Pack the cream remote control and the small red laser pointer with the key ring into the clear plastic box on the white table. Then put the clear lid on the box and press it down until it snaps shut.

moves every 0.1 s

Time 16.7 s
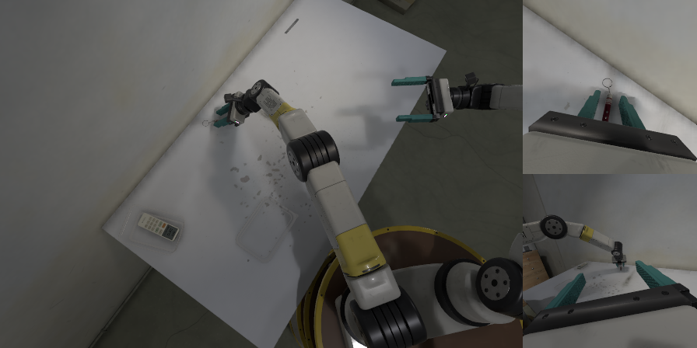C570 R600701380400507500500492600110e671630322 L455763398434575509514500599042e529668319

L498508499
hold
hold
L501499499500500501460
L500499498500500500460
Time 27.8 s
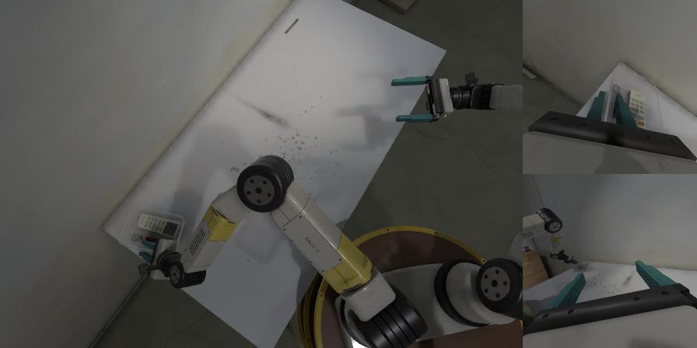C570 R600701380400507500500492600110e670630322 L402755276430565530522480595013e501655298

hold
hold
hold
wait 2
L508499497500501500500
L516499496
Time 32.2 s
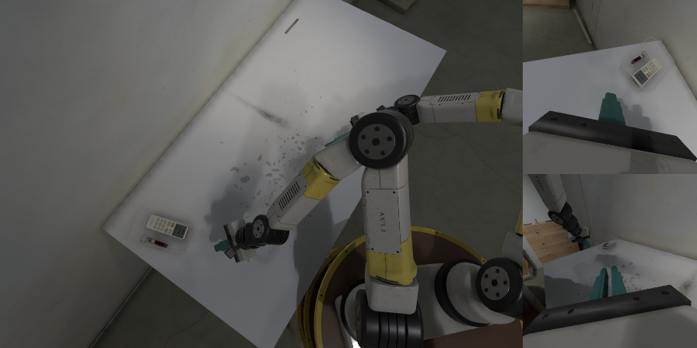C570 R548724347412528462458489590000e667649333 L466748275443581490462484591000e555630312

R459517472502491495500 L557507501499482493500e533477488
R459518472502491494500 L557507501499483493500
R458518472502491495500 L558507501499483493500
R458517472502491495500 L558506502499482492500
R459518472502491495500 L558506503499482492500e486471474
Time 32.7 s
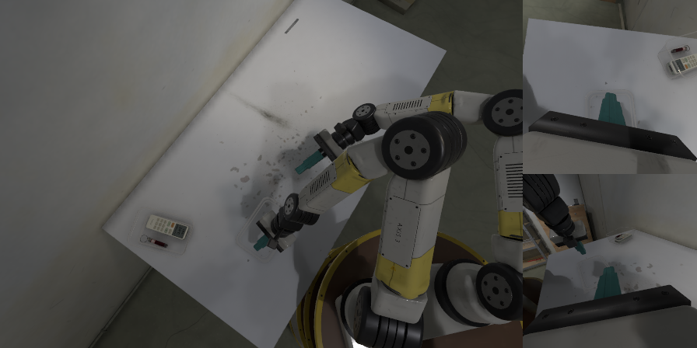C570 R525734332423537448442492581000e642652337 L498752276459587473433492574000e566616302

R459517472502491495500 L556506503499483493500e485479480
R460518473502491495500 L552505502499484493500e486486486
R460518473503491495500 L542504502499487494500e485491490
R459517473503491495500 L530503502500491495500e484494493
R459517473502491495500 L516502500e487497496
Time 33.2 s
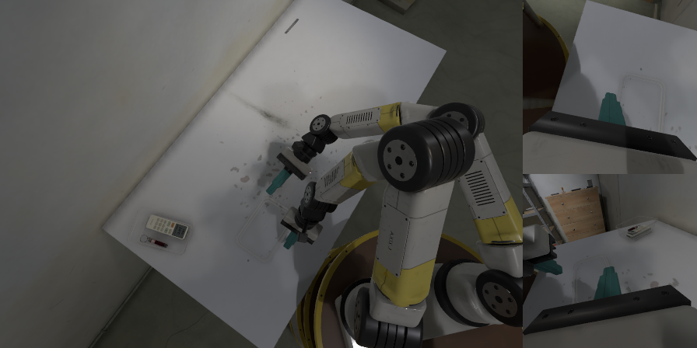C570 R501744317438546437427495568000e612659335 L520754277475590464418499557000e561608295

R460517473502491495500
R462517474502491495500
R465515476502492496500 L501500500
R474511482502494497500
R483507488501496498500
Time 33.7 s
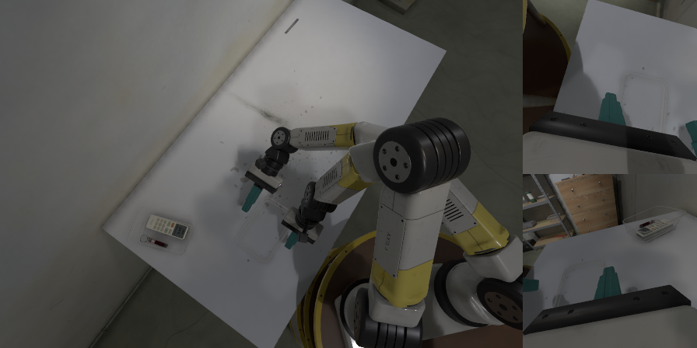C570 R483752306452552430417500556000e586669324 L520754277475590464417500557000e559608294

R492503494
hold
hold
R501499499
hold
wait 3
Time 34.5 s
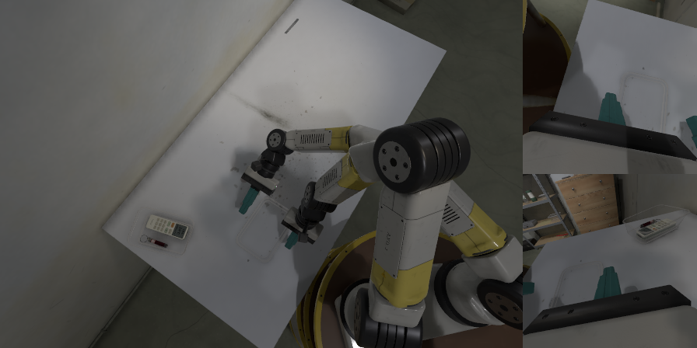C570 R482753305453553429417500556000e583671322 L520754277475590464417500556000e559608294

R502498499
hold
hold
hold
R503510500 L499510501500499500500
R504520500501500499500 L497520504
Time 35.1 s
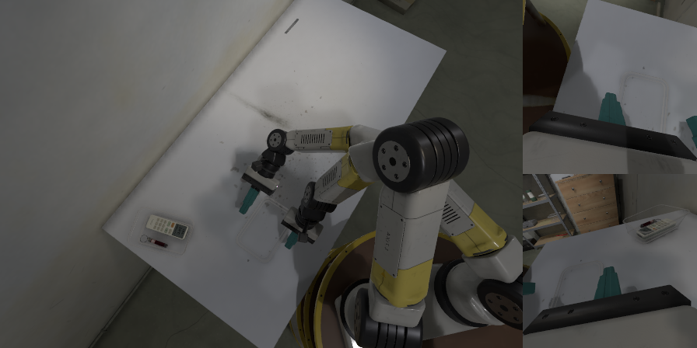C570 R482755305453553430417500556000e583672322 L520756277476590464417500556000e558610296

R504522500 L497520504
R503516498500500500500 L498516502
R504512498 L499512501500500501500
R504509498 L499509502
R504505497 L498504502500500500500
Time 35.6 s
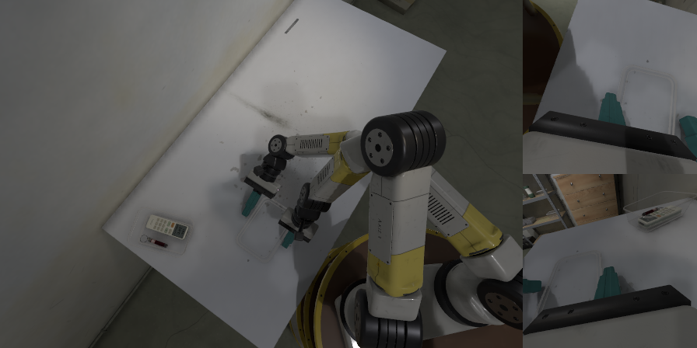C570 R484764304453553430417500556000e583678322 L518765279475590463417500556000e558619305

R504501496 L497501501
R505498497 L497499501
R505498497 L497499502
R504499497
hold
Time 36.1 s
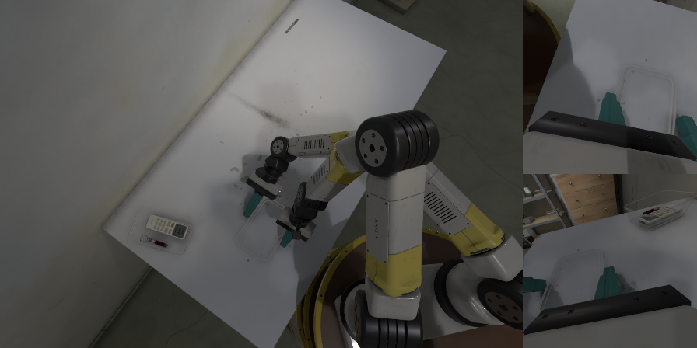C570 R485764304452553430417499556000e584677323 L517765280476590463417501556000e556619305

hold
hold
R503489497 L498488502
R502477497499500500500 L496477502501501501500
R498467498500503500500 L489468500501504501500
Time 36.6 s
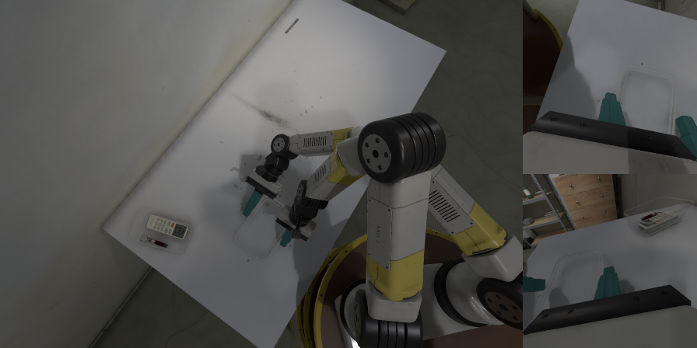C570 R484758304450553431418499558000e585673324 L516759279476590463418501557000e555614300

R493463500500506499500 L482463498501507501500
R488463499499507499500 L476463497502509501500
R483467500499509500500 L470468496502511502500
R477479501499512500500 L460479494501514502500
R472490502499515500500 L451490493501516501500
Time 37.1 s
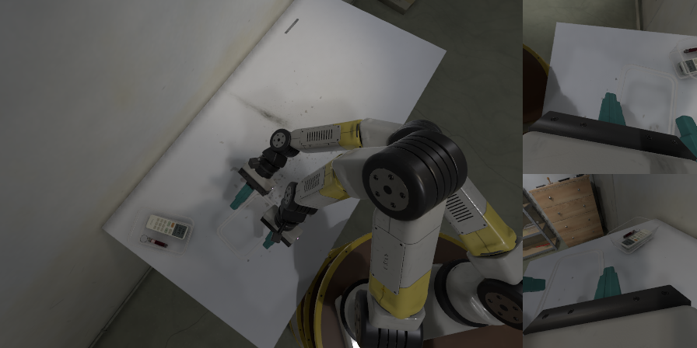C570 R473743307438554443432498573000e587659322 L499744276469590469431501572000e551601284

R468497502499517500500 L446496493501517501500
R468498501499517500500 L445497494501518502500
R468499500499516500500 L445498494501518502500
R468499500499517500500 L445498495501518501500
R468499499500517500500 L444498496501518501500
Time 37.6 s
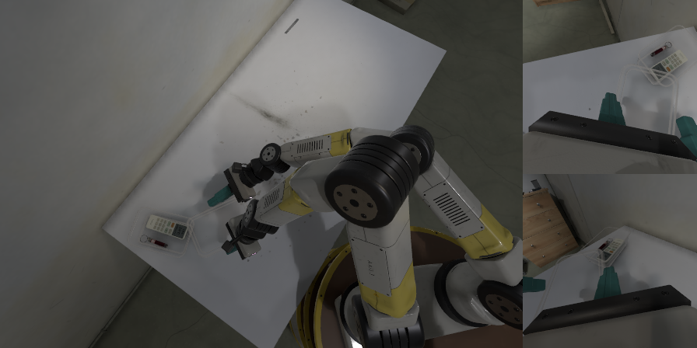C570 R455742309422553466459499591000e582659319 L469744272461590480457501590000e537603282

R469499499500517499500 L444498496502519501500
R469499498499517500500 L445498497502519501500
R469499497499517500500 L446498498501518501500
R472499497500516500500 L450498499501516501500
R475498496500514500500 L454497500502515501500
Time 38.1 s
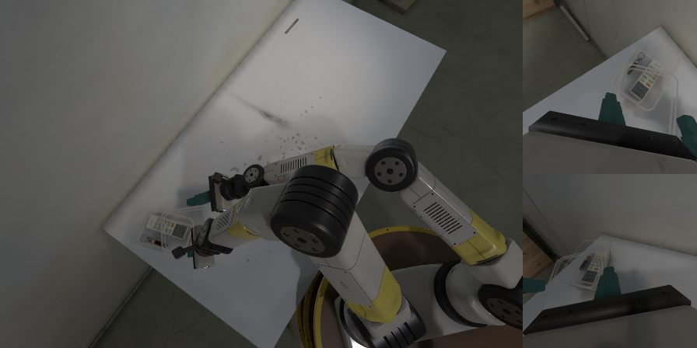C570 R438742310416554492489499599000e573662312 L441744270457590494488501599000e517607272

R477498496499513501500 L458497501502514501500e464505460
R477499495500512501500 L459497500502513501500e465507457
R478499495500512500500 L460497501501513500500e467510455
R478499495499512500500 L461497501501513500500e468513454
R477499495499513501500e475507466 L462498501502513501500e469517452
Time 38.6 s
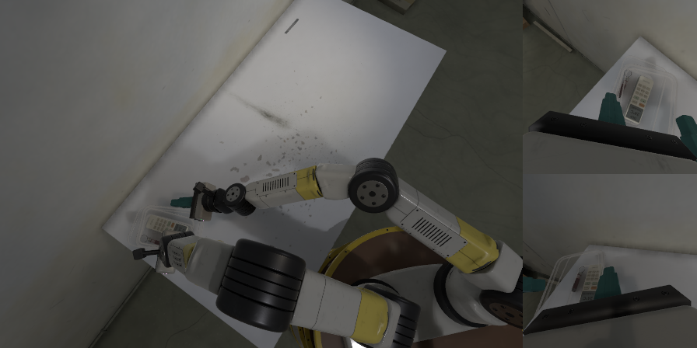C570 R425743310416554512513499599000e563666301 L418744270457590505513501599000e499611248

R480499494500511501500e476507465 L465498501502512501500e473519456
R484498494500509500500e481507470 L473498500501509500500
R490498496500506500500e487507479 L484498502501506500500
Re493504489 L494498501
L500499501
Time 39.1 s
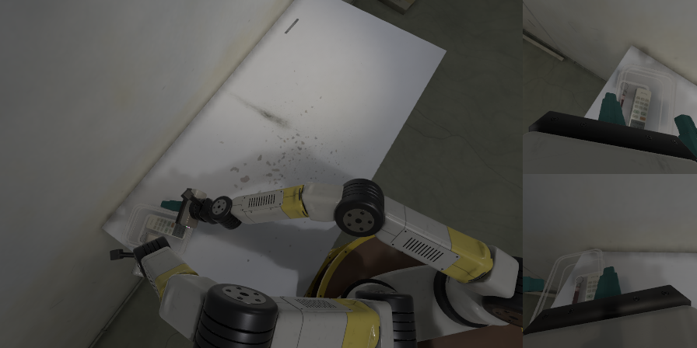C570 R419743309418554522525499597000e555669289 L407743270458590510524500597000e490618233

L502499501501501500500
hold
L502500500
R501498497
hold
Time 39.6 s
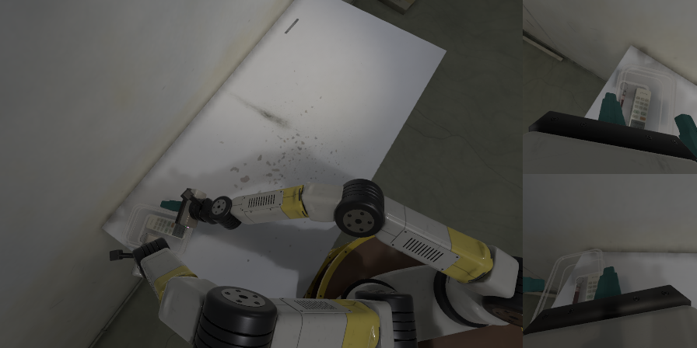C570 R418742309418554522525499597000e554669288 L407743270458590511525500597000e489618232

hold
hold
R502508498498500500500 L502506502499500500500
R501516500497500499500 L501513504498500499500
R501517501497500499500 L501513504498500498500
R500510499498500499500 L501510502
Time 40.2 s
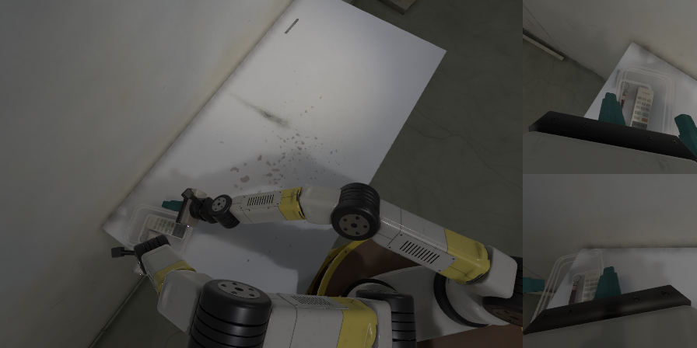C570 R418748310419555521526501597000e553673287 L406748271459591509525502597000e487621235

R502507498 L502507502
R502504497 L502506501500500500500
R503503495 L503503499
R504501493 L504501497
R505500492 L505500496
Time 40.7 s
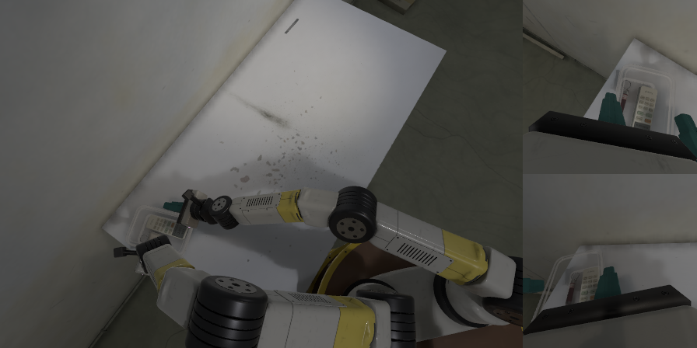C570 R418751309420556521526502597000e552675286 L407750271460591508525503597000e486622236

R505499493 L505500497
R505499494501499501500 L504501498501500500500
R504499494502500501500 L503502498502500501500
R503500495502500502500 L503504499504500501500
R502500496503499502500 L503504500504500501500
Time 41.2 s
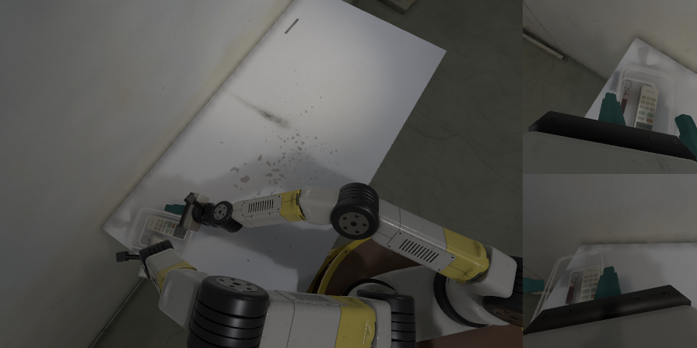C570 R419751308419554522526499597000e554674288 L408752269459590510525500597000e486622236

L503503501
hold
L503500500501500500500
hold
hold
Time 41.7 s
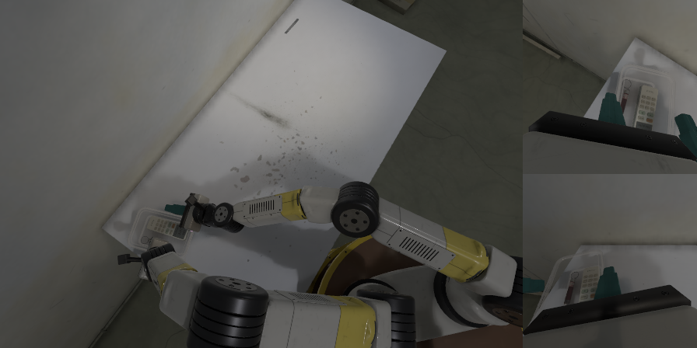C570 R419751308418553523525497597000e554675289 L408752269458590512525498597000e487622236

R502500499499499500500 L502499497499499500500
R502497502498498501500 L501496495
R502491502 L501491495499499501500
R502486498 L502487498
R500489491 L504489507
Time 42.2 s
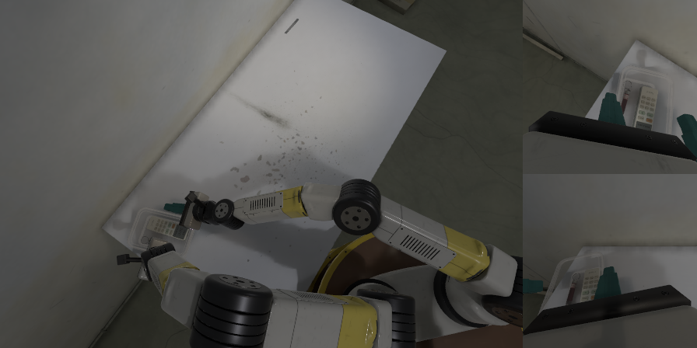C570 R419748308418553520524499597000e555673290 L408749268457590511524500597000e488620237

R499496487 L504496511
R500504488 L504503510
R501507494 L503507505
R501506498 L502507501
R501504499 L501504500
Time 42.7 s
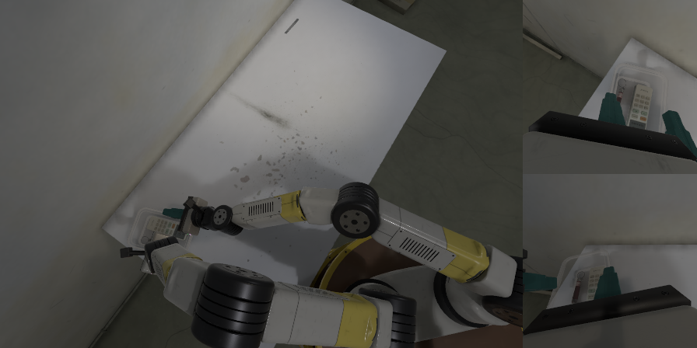C570 R418750304418553520524499597000e554675288 L409751272457590510523500597000e488620241

R502504499 L501503499
R503505499 L501504500
L501504500
R503505499
hold
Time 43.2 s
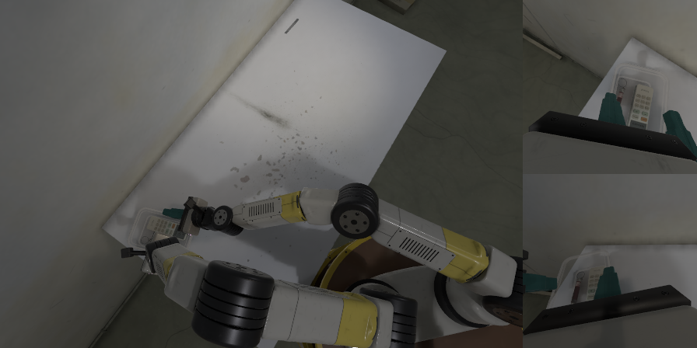C570 R418750304417552521524499597000e554676288 L409752272457590510524500597000e488621242

hold
R503498500 L501497498
R504493502 L500492496
R505492507 L499491490500500500500
R506496511 L499495486
